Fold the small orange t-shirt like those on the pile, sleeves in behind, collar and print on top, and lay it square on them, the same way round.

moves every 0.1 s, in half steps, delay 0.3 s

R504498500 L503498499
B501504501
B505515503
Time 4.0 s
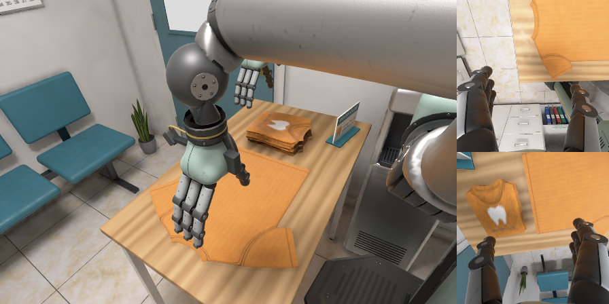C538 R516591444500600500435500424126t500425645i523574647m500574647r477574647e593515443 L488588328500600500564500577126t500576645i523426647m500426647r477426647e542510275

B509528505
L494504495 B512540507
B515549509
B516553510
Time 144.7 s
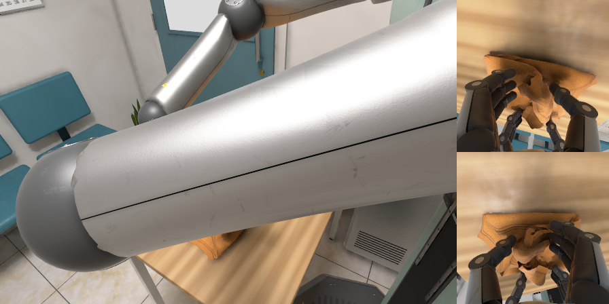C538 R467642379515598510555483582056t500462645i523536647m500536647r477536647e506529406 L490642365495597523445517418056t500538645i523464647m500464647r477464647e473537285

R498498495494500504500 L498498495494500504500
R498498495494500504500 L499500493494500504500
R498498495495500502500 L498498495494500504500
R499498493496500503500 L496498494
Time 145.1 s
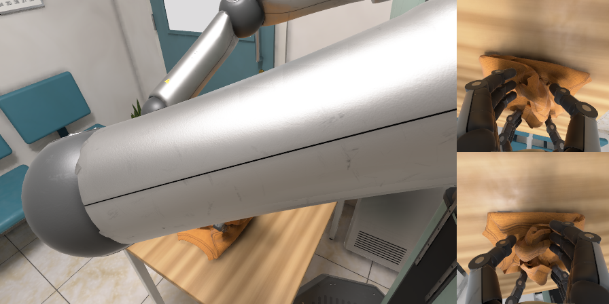C538 R466642378512599507555488582056t500462645i523536647m500536647r477536647e506528409 L489642363493598519445512417056t500538645i523464647m500464647r477464647e473536287

R501498494496500503500 L498498495496500503500
R502498496496500503500 L500498496
hold
hold
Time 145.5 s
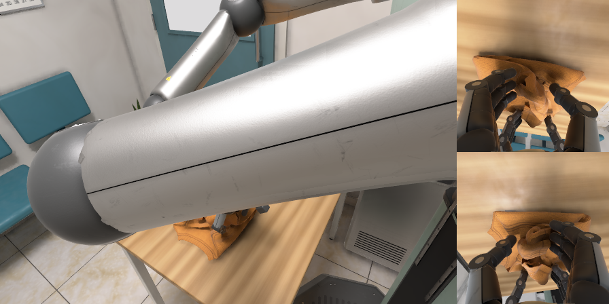C538 R465642376510599503555492583056t500462645i523536647m500536647r477536647e506528411 L488642362491598515445508417056t500538645i523464647m500464647r477464647e473535289

hold
hold
R500498496 L497498496
R497498492 L495498493497500501500
R496498489 L494498490
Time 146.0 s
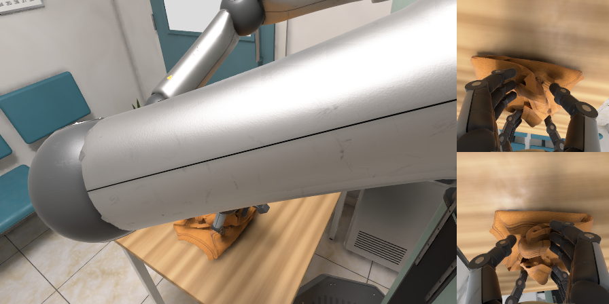C538 R465642376509600502555493583056t500462645i523536647m500536647r477536647e507528412 L488642362491598515445507417056t500538645i523464647m500464647r477464647e473535290

R497498488 L493498488
R496498485497500501500 L491498487
R494498484 L491498487499500502500
R494496486 L491498487
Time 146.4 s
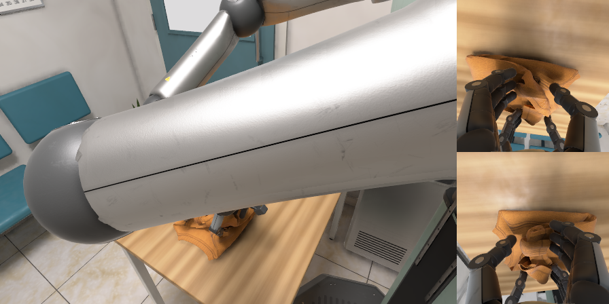C538 R464642374509600502555493583056t500462645i523536647m500536647r477536647e506528411 L486641360490599514445506417056t500538645i523464647m500464647r477464647e472535289

R494496486499500502500 L491500487497502501500
R493498483 L490500484
R493500483499500502500 L490498484497500501500
R492498485 L490498484
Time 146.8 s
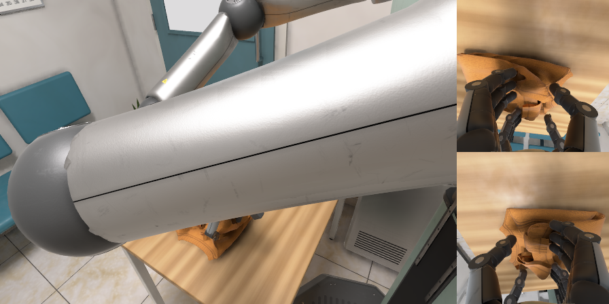C538 R462641371509600500556495583056t500462645i523536647m500536647r477536647e506529408 L484641357490599513445505417056t500538645i523464647m500464647r477464647e472534286

R493498483497500501500 L492498485499500502500
R492498485 L490500484497500501500
R492500485497500501500 L490500484497500501500e498492495
R494500486498500504500 L491500487496500503500e497492496
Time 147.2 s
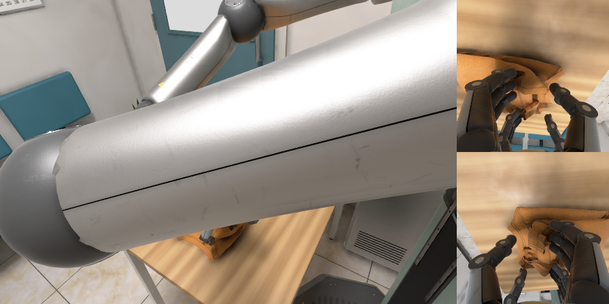C538 R460641367508600500556496583056t500462645i523536647m500536647r477536647e506529404 L481641353489599512444504417056t500538645i523464647m500464647r477464647e472533284

R493500488498500504500 L493500488e499496497
R493500488 L493500488
R495500488497500501500 L493500488499500502500
R495498488 L496500489
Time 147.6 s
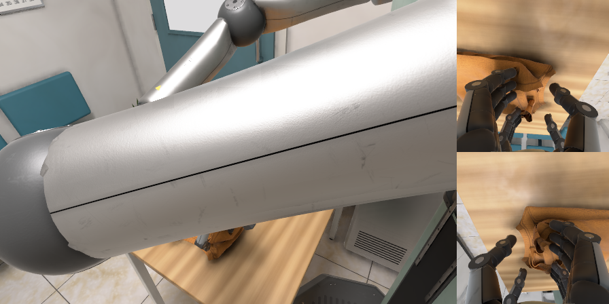C538 R458642364507600498556498583056t500462645i523536647m500536647r477536647e506530400 L479642350488599510444501417056t500538645i523464647m500464647r477464647e471532282

R495498491 L498500490497500501500
R500500496499500502500 L498500495
hold
R503498504
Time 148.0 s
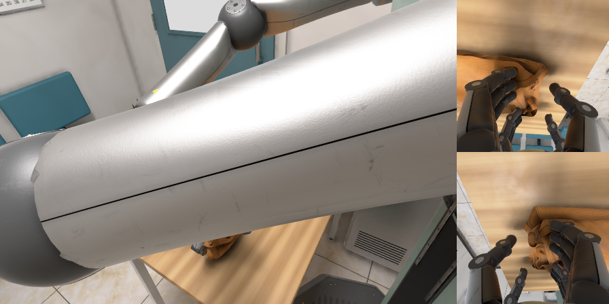C538 R455642361506600497556499583056t500462645i523536647m500536647r477536647e506531397 L477642347487599509444500417056t500538645i523464647m500464647r477464647e471531280

hold
hold
R501500498t500502500i500498500m500498500r500498500 L500500496t500498500i500502500m500502500r500502500
R499502493t500505500i500495500m500495500r500495500 L497504492t500495500i500505500m500505500r500505500
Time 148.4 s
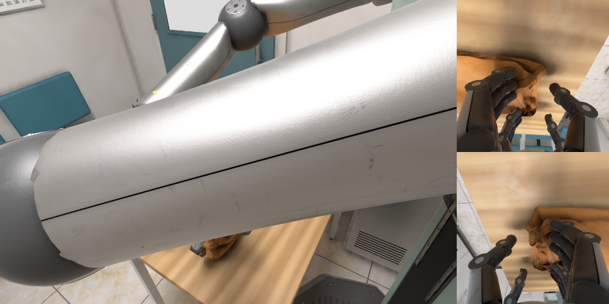C538 R455642361506600496556500583056t500462645i523536647m500536647r477536647e506531396 L477642347487599508444500417056t500538645i523464647m500464647r477464647e471531280

R500504491501500503500t500501500i500499500m500499500r500499500 L496506489t500494499i500503499m500503499r500503499
R500502491t500508498i500497499m500496499r500496499 L496504489t500499500i500501500m500501500r500501500
R497502492t500502500i500499500m500498500r500498500 L495502491t500498500i500502500m500502500r500501500
R495502491t500504500i500498500m500497500r500497500 L494502490499500497500t500492499i500504500m500505500r500504500
R495500488t500509498i500494499m500494499r500494499 L493502488t500499500i500501500m500501500r500501500
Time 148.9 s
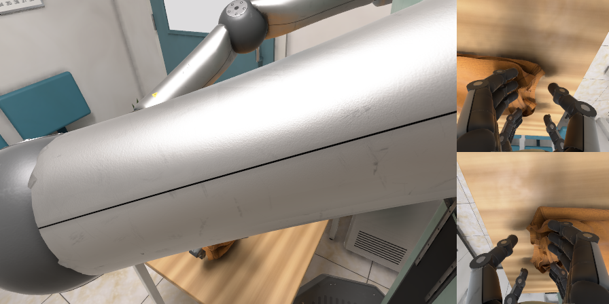C538 R455643359505600497556500583051t500465645i523533647m500534647r477533647e506532394 L476643345487599508444500417050t500535645i523467646m500467647r477468647e471532279

R494498486t500499500i500499500m500499500r500499500 L490500484t500497500i500502500m500502500r500502500
R492498485r500501500 L491498482t500502501i500500501m500499500r500499500
R493498483 L491498482
R494498486 L492498485
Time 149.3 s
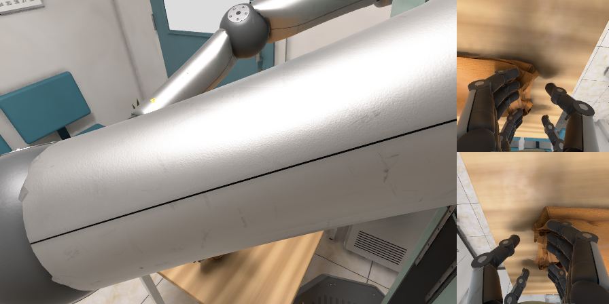C538 R453644357505600497556500583043t500470644i523531646m500530646r477530647e506534389 L474644343489599508444500417043t500530644i523469646m500470647r477470646e472532276

R498496490501500503500 L495498491t500501500i500500499
R502488496 L502488496i500500499
R505476504 L504476500499500502500
R505460507 L505462503e494474499
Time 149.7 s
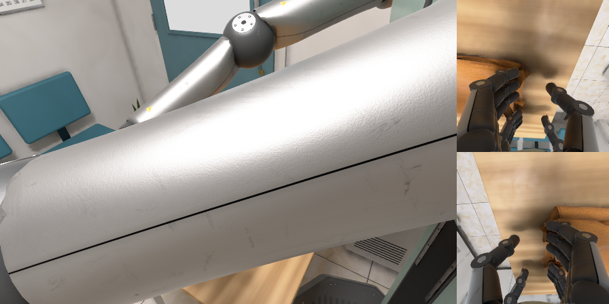C538 R450644353505600497556500583045t500468645i523531646m500530647r477530647e508536381 L472644339489599508444500417045t500532645i523469647m500469647r477469646e472531272

R508452506 L507452504
R508452506 L508454506
R509458509 L508460506
R513470515 L512472512
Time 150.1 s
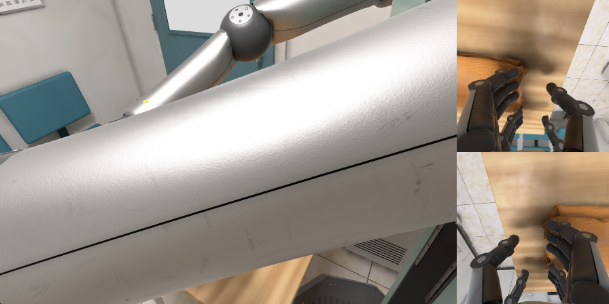C538 R450639353504600497556500583045t500467645i523531646m500530647r477531647e506532385 L472639338488599508444500417046t500532645i523469646m500469647r477469646e471528271

R518480522 L518480522499500497500
R525486535 L527484531
R531486546 L535486542
R536486553 L543488550498500499500
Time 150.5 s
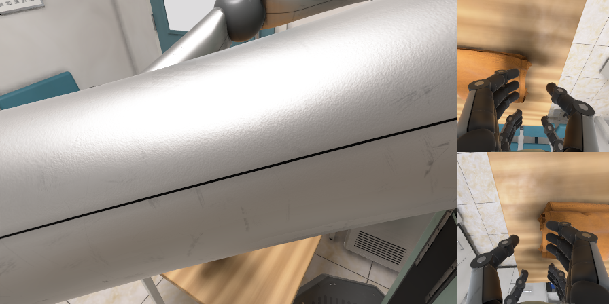C538 R451631354504600497556500583045t500467645i523531646m500530647r477531647e504525393 L473631340488599508444500417046t500532645i523469646m500469647r477469646e470523272

R540488555 L545488553e500502564
R543492557 L545490553498500499500e502500568
R541492558 L544492555499500497500e506506565
R536494553 L542494551e509508560
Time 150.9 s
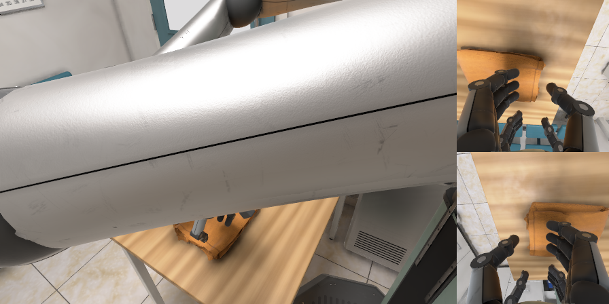C538 R457628363504600497556500583045t500467645i523531646m500530647r477531647e505521408 L480628348489599507444500417046t500532645i523469646m500469647r477469646e470524281

R534496548 L540496546
R533498543 L536498540498500499500
R532500540 L533500538
R528500538 L531500537499500497500
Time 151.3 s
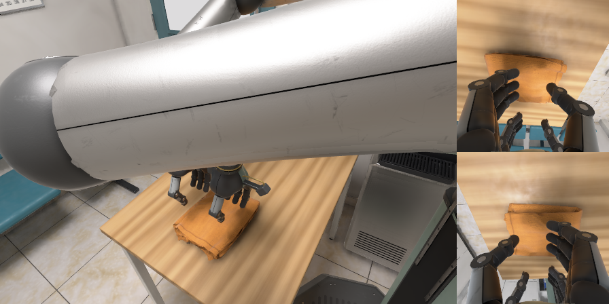C538 R466627376503600497556501583045t500467645i523531646m500530647r477531647e508519424 L489627360491599506444500417046t500532645i523469646m500469647r477469646e471524295

R526500537 L530500535
R525502535 L528502534
R524504532 L527502531498500499500
R524504532 L527504531
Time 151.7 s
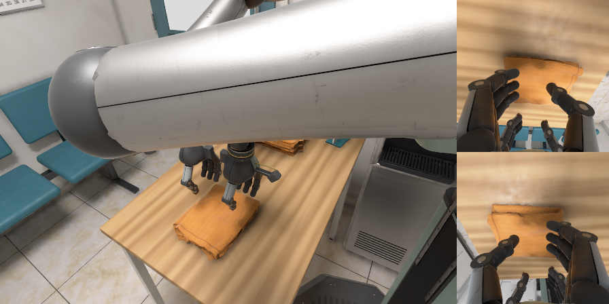C538 R472627385504600497556501583045t500467645i523531646m500530647r477531647e512518434 L496627369492600505444500417046t500532645i523469646m500469647r477469646e473526305

R523504531 L527506531
R522504528 L524506529501500498500
R521506526 L522504524
R514504513 L514502513
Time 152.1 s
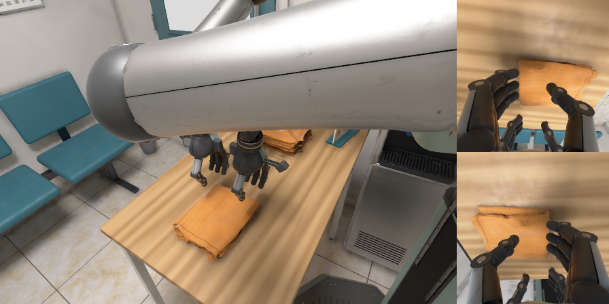C538 R477628393504600497556500583045t500467645i523531646m500530647r477531647e517517441 L502628376493600504444499417046t500532645i523469646m500469647r477469646e477528314

R505500503 L505500503500500500500
hold
hold
hold
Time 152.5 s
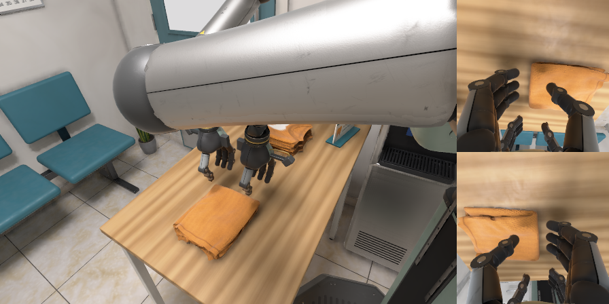C538 R481629398504600497556501583045t500467645i523531646m500530647r477531647e520518446 L506629382493600504444500417046t500532645i523469646m500469647r477469646e480530320

hold
R502498496
L500498496
hold
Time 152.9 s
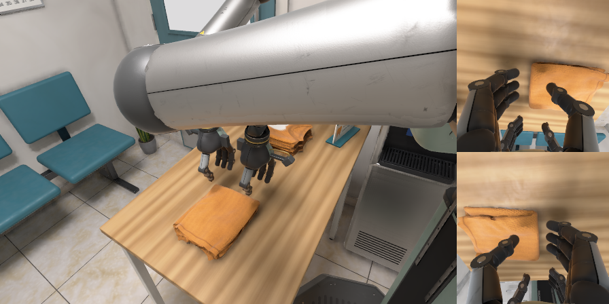C538 R481629398504600497556500583045t500467645i523531646m500530647r477531647e520518446 L506629382494600504444500417046t500532645i523469646m500469647r477469646e480530320

R502498496
hold
hold
R503506499 L501508498e502498505
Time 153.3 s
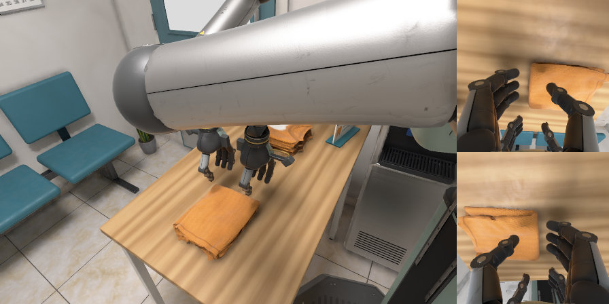C538 R481629398504600497556500583045t500467645i523531646m500530647r477531647e520518446 L506629381494600504444500417046t500532645i523469646m500469647r477469646e479530319

R504516497497500501500 L501516498497500501500
R505524498495500502500 L498522499495500502500
R505526498 L496526498495500502500
R505528498496500503500 L498530499496500503500
R505530498495500502500 L496530498496500503500
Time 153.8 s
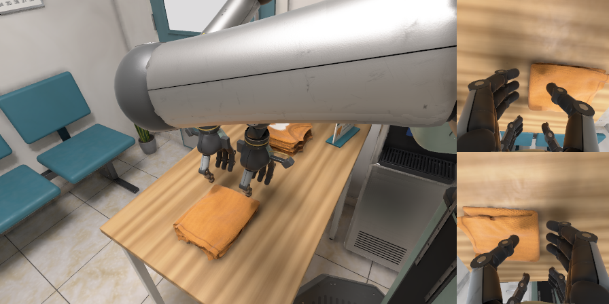C538 R481631398504600496555501583045t500467645i523531646m500530647r477531647e520519446 L506631381493600503444499417046t500532645i523469646m500469647r477469646e480530321

R505530498495500502500 L496528498496500503500
R505528498496500505500 L498528499496500503500
R505524498496502503500 L498524499496500503500
R505518498497500501500 L499518497496500503500
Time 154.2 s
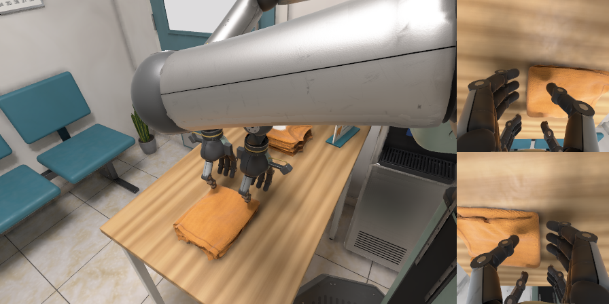C538 R482638398503600493556505583045t500467645i523531646m500530647r477531647e521523447 L505638381492600499445495417046t500532645i523469646m500469647r477469646e483534324

R502510496 L501510498
R502502496
hold
hold
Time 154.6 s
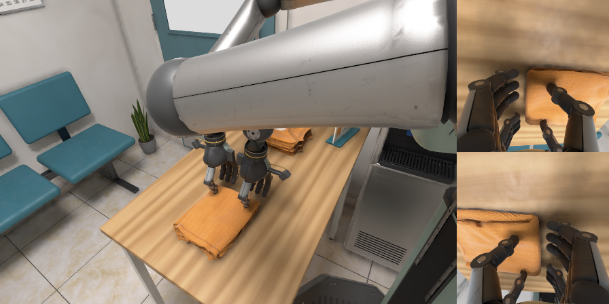C538 R483643398501599490556508583045t500467645i523531646m500530647r477531647e523527448 L504643382490599496445491417046t500532645i523469646m500469647r477469646e485537326

hold
R501502498 L501502498
R501506498 L502506496
R501506498 L502508496
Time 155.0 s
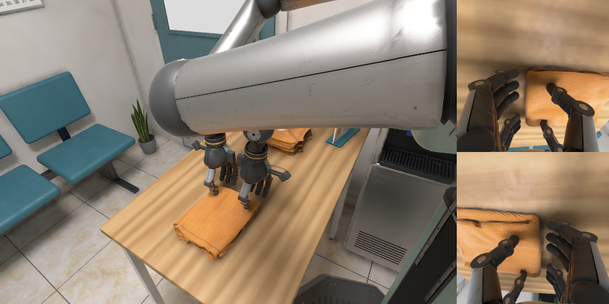C538 R483644397501599490555508583045t500467645i523531646m500530647r477531647e523527448 L504644382490599496445491417046t500532645i523469646m500469647r477469646e486537326

R501506498499500502500 L501506498
R502508496 L501506498
R503508499 L501508498
R501506498 L501508498
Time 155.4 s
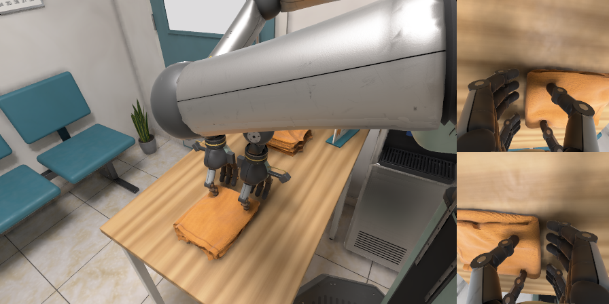C538 R483645397501599489555508583045t500467645i523531646m500530647r477531647e523528447 L504645382490599496445491417046t500532645i523469646m500469647r477469646e486538326

R501508498 L502508496
R502508496 L504506497
R501506498 L501506498
R501506498 L501508498
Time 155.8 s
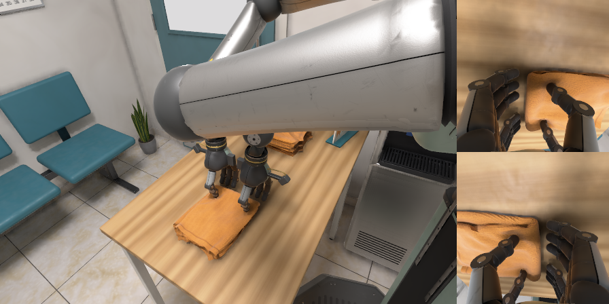C538 R482647397500599489555509583045t500467645i523531646m500530647r477531647e523529447 L504647382490599496445491417046t500532645i523469646m500469647r477469646e486539327

R503508499502502501500 L501508498
L501504498
R501496498500500500500t500500501 L501498498
hold
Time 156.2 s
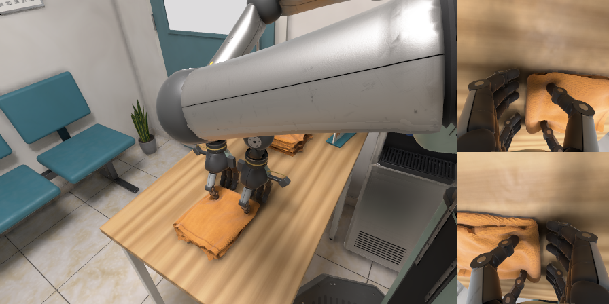C538 R483649397500599489555509583045t500467645i523531646m500530647r477531647e523531447 L504649382490599496445491417046t500532645i523469646m500469647r477469646e487540327

R501500498
hold
L502498496
hold
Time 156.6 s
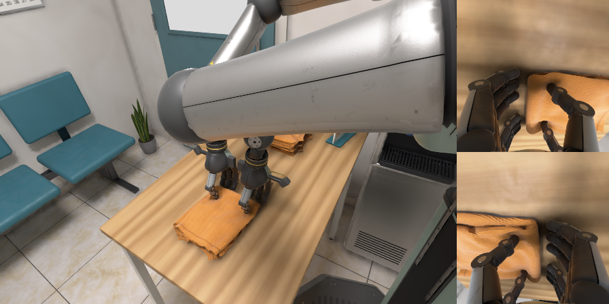C538 R483649397500599489556509583045t500467645i523531646m500530647r477531647e523531447 L504649382490599496445491417046t500533645i523469646m500469647r477469646e487540327

hold
R501502498 L499502497501500498500
hold
R501504498 L501502498
L501504498t500501500
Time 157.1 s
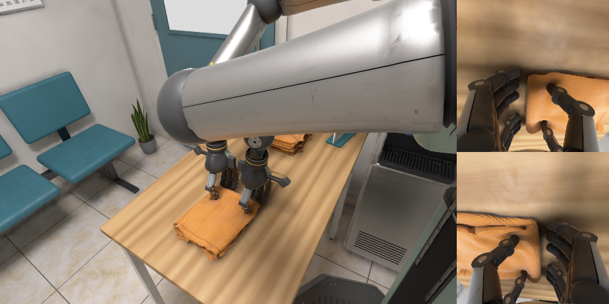C538 R483649397500599489556509583045t500468645i523531646m500530647r477531647e523531447 L504649382490599496445491417046t500533645i523469646m500469647r477469646e487540327

hold
hold
R501504498t500499500 Li500499501
Lt500500501
hold
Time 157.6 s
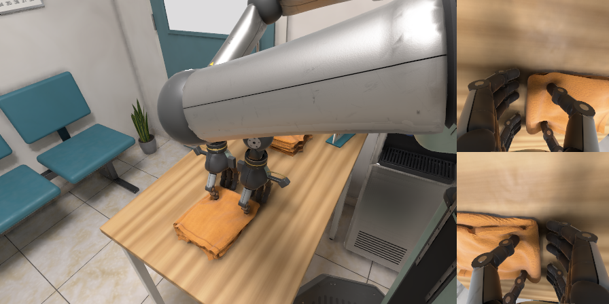C538 R482649397500599489555510583045t500468645i523531646m500530647r477531647e523531447 L504649382491599496445491417046t500533645i523470646m500469647r477469646e487541327

R503504499t500499500
Li500498501
hold
Rt500502500i500498500m500498500r500498500 L500504496t500497500i500502500m500502500r500502500
R500504496t500504500i500496500m500495500r500495500 Lt500494500i500505500m500505500r500505500
Ri500496500 L499504493
R500502496t500504500i500496500m500495500r500495500 L497502492t500494500i500505500m500505500r500505500
R500502496t500504500i500496500m500495500r500495500 L497502492t500494500i500505500m500505500r500505500
R500504496i500496500m500495500r500495500 Lt500494500i500505500m500505500r500504500
